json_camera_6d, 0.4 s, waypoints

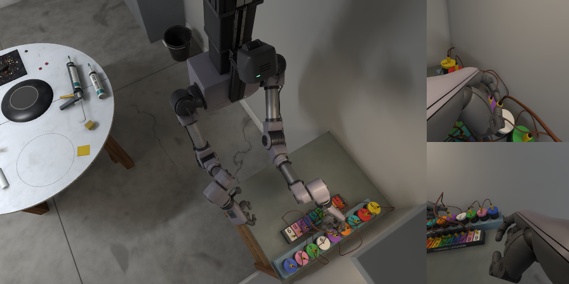R 170 305 1130, 68 6 74, 21 94 -26, 9, tips 15 29 108, 22 63 109, 5 44 74, -11 40 66, -27 38 59. L 500 388 1109, -13 94 33, -99 -11 -8, 0, tips 15 -36 109, 22 -56 110, 5 -45 63, -12 -43 56, -28 -40 51. Base. Camera 1367, -1 -38 -92
{"right": {"position": [0.170, 0.305, 1.130], "rotation": [0.707, -0.331, -0.625, 0.208, 0.942, -0.263], "gripper": 0.009, "thumb": [0.015, 0.029, 0.108], "index": [0.022, 0.063, 0.109], "middle": [0.005, 0.044, 0.074], "ring": [-0.011, 0.040, 0.066], "little": [-0.027, 0.038, 0.059]}, "left": {"position": [0.500, 0.388, 1.109], "rotation": [0.040, 0.333, -0.942, -0.991, -0.108, -0.080], "gripper": 0.000, "thumb": [0.015, -0.036, 0.109], "index": [0.022, -0.056, 0.110], "middle": [0.005, -0.045, 0.063], "ring": [-0.012, -0.043, 0.056], "little": [-0.028, -0.040, 0.051]}, "base": [0.000, 0.000, 0.000]}

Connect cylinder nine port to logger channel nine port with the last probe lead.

{"right": {"position": [0.170, 0.305, 1.130], "rotation": [0.707, -0.331, -0.625, 0.209, 0.942, -0.262], "gripper": 0.009, "thumb": [0.015, 0.029, 0.108], "index": [0.023, 0.063, 0.109], "middle": [0.005, 0.044, 0.074], "ring": [-0.011, 0.040, 0.066], "little": [-0.027, 0.038, 0.059]}, "left": {"position": [0.500, 0.407, 1.131], "rotation": [0.058, 0.323, -0.945, -0.993, -0.077, -0.087], "gripper": 0.000, "thumb": [0.018, -0.046, 0.103], "index": [0.021, -0.046, 0.104], "middle": [0.005, -0.044, 0.063], "ring": [-0.012, -0.042, 0.056], "little": [-0.027, -0.040, 0.051]}, "base": [0.000, 0.000, 0.000]}
